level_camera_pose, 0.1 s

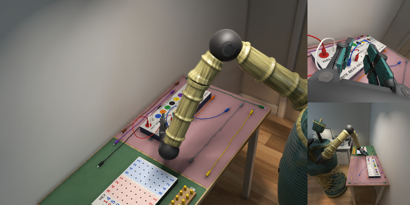R -28 1136 1205, 2 18 98, 100 0 -2, 36. Base. Camera 1270, -6 65 76, 100 9 0
R493784551502518598600500498036 B500500500

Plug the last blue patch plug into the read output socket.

R497776555519537591598500480036
